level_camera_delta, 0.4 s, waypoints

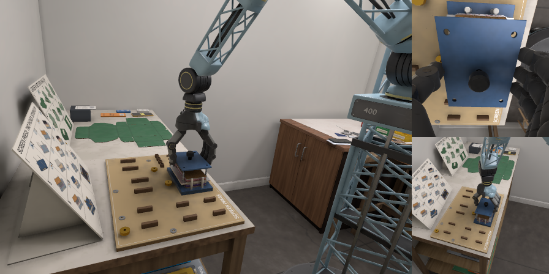R -22 368 833, 2 100 1, 92 -2 39, 103, tips 0 -66 176, 30 60 178, 0 60 178, -30 61 178. Camera 472, 3 32 95, 100 -9 0

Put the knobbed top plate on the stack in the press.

R500506501500500500486t500513500i500492500m500492500r500493500
